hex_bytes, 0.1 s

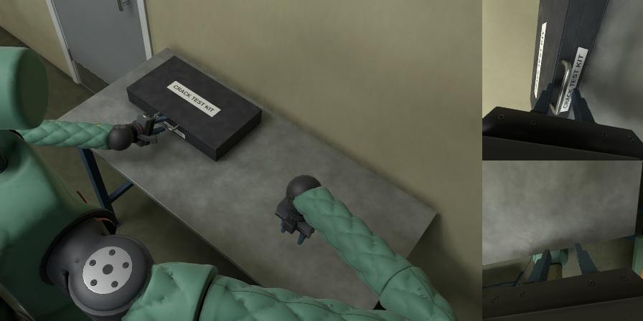R 182 1117 607, -1 100 0, 77 1 -64, 46. L -248 1253 1130, 57 43 70, -27 91 -33, 36. Base. Camera 1317, 3 79 61, 100 -3 0

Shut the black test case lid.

8008008008008008009548038007BC800800800ACD800800800
